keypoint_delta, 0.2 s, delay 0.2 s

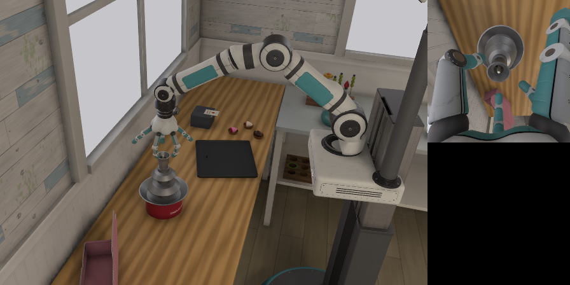R -148 929 1414, -3 100 4, 22 4 -98, 87, tips 0 -50 146, 109 -35 133, 30 42 146, -31 42 147, -111 -36 130. Base. Camera 2004, 3 53 84, 100 -5 0

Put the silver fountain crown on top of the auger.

R573468490452485503446500512t500500500i505498495m499499500r500499500l498500499 B500500500
